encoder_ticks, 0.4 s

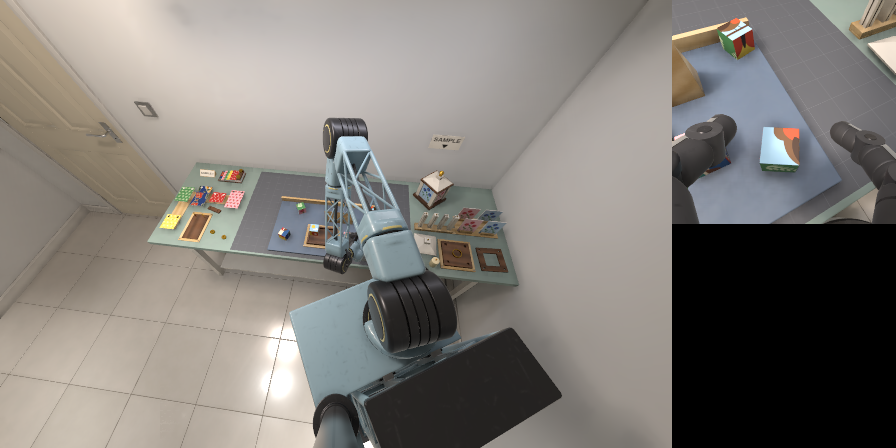R joints 9 82 11 130 47 -83 108, 482 -160 114, 43 -69 -59, -85 -53 0, 85, tips 0 -55 176, 30 124 157, 0 53 178, -30 125 157. Torso joints 835. Base. Head -22 57. Camera 5 178 1153, 50 -20 -84, -37 -93 0
2151,2977,2168,3526,2579,1107,3275,85,0,-55,176,30,124,157,0,53,178,-30,125,157,835,0,0,2048,1799,2699

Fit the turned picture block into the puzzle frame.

2146,2995,2168,3510,2589,1095,3281,86,0,-56,176,30,124,157,0,53,178,-30,124,158,835,0,0,2048,1799,2699
